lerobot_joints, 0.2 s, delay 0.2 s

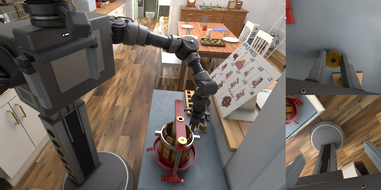R joints 143 31 -89 125 -84 53 -172, 341 -183 1316, 0 0 -100, 0 -100 0, 110. L joints 73 41 -109 80 -58 -8 137, 515 365 777, 0 0 -100, -14 99 0, 27. Torso joints 801. Base. Camera 607 -345 1502, -42 68 -60, 85 53 1
{"right_j1.pos": 143.4, "right_j2.pos": 30.6, "right_j3.pos": -89.5, "right_j4.pos": 125.4, "right_j5.pos": -83.8, "right_j6.pos": 53.3, "right_j7.pos": -171.9, "right_grip.pos": 100, "left_j1.pos": 73.2, "left_j2.pos": 41.1, "left_j3.pos": -109.3, "left_j4.pos": 80.3, "left_j5.pos": -57.8, "left_j6.pos": -7.5, "left_j7.pos": 137.4, "left_grip.pos": 25, "t1.pos": 800.6, "forward.pos": 0.0, "left.pos": 0.0, "turn_left.pos": 0.0}

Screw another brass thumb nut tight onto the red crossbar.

{"right_j1.pos": 143.3, "right_j2.pos": 30.8, "right_j3.pos": -89.4, "right_j4.pos": 125.7, "right_j5.pos": -83.7, "right_j6.pos": 53.2, "right_j7.pos": -171.6, "right_grip.pos": 100, "left_j1.pos": 78.9, "left_j2.pos": 42.9, "left_j3.pos": -111.1, "left_j4.pos": 86.9, "left_j5.pos": -60.8, "left_j6.pos": -6.6, "left_j7.pos": 131.8, "left_grip.pos": 0, "t1.pos": 801.6, "forward.pos": 0.1, "left.pos": 0.0, "turn_left.pos": 0.0}
